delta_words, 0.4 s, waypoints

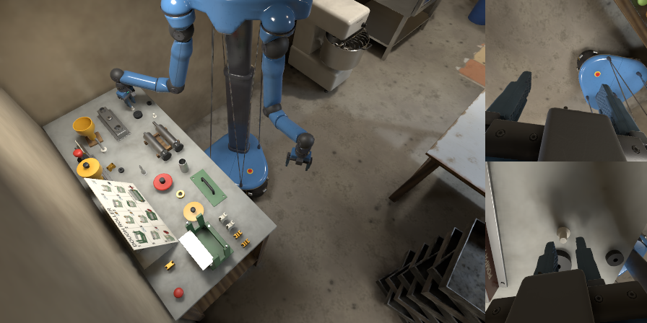R -675 1322 1200, 0 100 0, 47 0 88, 28. L 298 1271 732, 0 100 0, -97 0 26, 94. Base. Camera 1380, 1 86 51, 100 -1 0

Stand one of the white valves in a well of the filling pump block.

R left 4 down 23 near 3 tipaway 0 close 1 L right 0 B500500500
